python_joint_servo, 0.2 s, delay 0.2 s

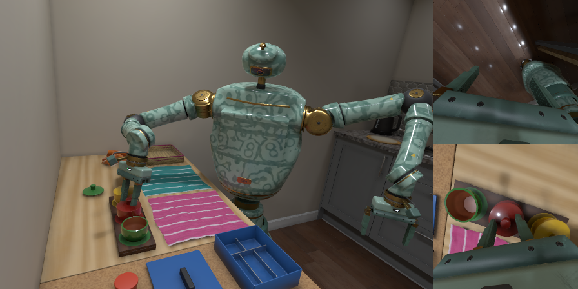R joints 59 57 -56 109 94 -108 93, 502 -314 88, 23 -5 -97, -23 -97 0, 40. L joints 11 116 -44 121 107 -49 31, 286 497 76, 0 0 -100, 0 -100 0, 110. Torso joints 300. Base. Camera 1156 176 537, -92 -29 -28, -33 94 10
right.servo_j([1.037, 0.989, -0.980, 1.908, 1.637, -1.885, 1.619])
right.gripper.move(0.040)
left.servo_j([0.190, 2.017, -0.772, 2.120, 1.876, -0.861, 0.549])
left.gripper.move(0.110)
torso.move(0.300)
base.move(0.000, 0.000, 0.000)

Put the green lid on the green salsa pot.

right.servo_j([1.111, 1.052, -0.966, 1.947, 1.770, -1.959, 1.651])
left.servo_j([0.190, 2.018, -0.772, 2.122, 1.875, -0.861, 0.550])
